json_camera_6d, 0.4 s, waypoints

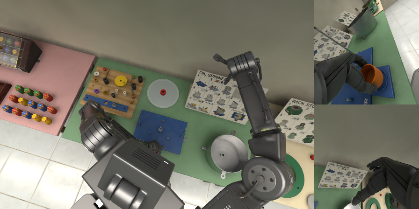R 294 -115 739, -3 36 93, 72 -64 27, 81, tips 13 -10 103, 18 89 104, 3 90 105, -11 90 102, -24 88 86. L -13 277 1174, -2 35 93, -97 22 -10, 50, tips 13 -7 104, 20 -69 105, 5 -69 105, -9 -35 47, -18 -35 43. Base. Camera 2055, 3 -36 -93
{"right": {"position": [0.294, -0.115, 0.739], "rotation": [-0.698, -0.676, 0.236, 0.715, -0.642, 0.275], "gripper": 0.081, "thumb": [0.013, -0.010, 0.103], "index": [0.018, 0.089, 0.104], "middle": [0.003, 0.090, 0.105], "ring": [-0.011, 0.090, 0.102], "little": [-0.024, 0.088, 0.086]}, "left": {"position": [-0.013, 0.277, 1.174], "rotation": [0.242, 0.909, -0.340, -0.970, 0.220, -0.103], "gripper": 0.050, "thumb": [0.013, -0.007, 0.104], "index": [0.020, -0.069, 0.105], "middle": [0.005, -0.069, 0.105], "ring": [-0.009, -0.035, 0.047], "little": [-0.018, -0.035, 0.043]}, "base": [0.000, 0.000, 0.000]}

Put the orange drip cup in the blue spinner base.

{"right": {"position": [0.293, -0.115, 0.739], "rotation": [-0.698, -0.676, 0.236, 0.715, -0.642, 0.275], "gripper": 0.081, "thumb": [0.013, -0.010, 0.103], "index": [0.018, 0.089, 0.104], "middle": [0.003, 0.090, 0.105], "ring": [-0.011, 0.090, 0.102], "little": [-0.024, 0.088, 0.086]}, "left": {"position": [-0.015, 0.281, 1.183], "rotation": [0.242, 0.913, -0.329, -0.970, 0.215, -0.115], "gripper": 0.035, "thumb": [0.013, -0.023, 0.103], "index": [0.019, -0.062, 0.105], "middle": [0.005, -0.060, 0.104], "ring": [-0.008, -0.035, 0.047], "little": [-0.018, -0.035, 0.043]}, "base": [0.000, 0.000, 0.000]}
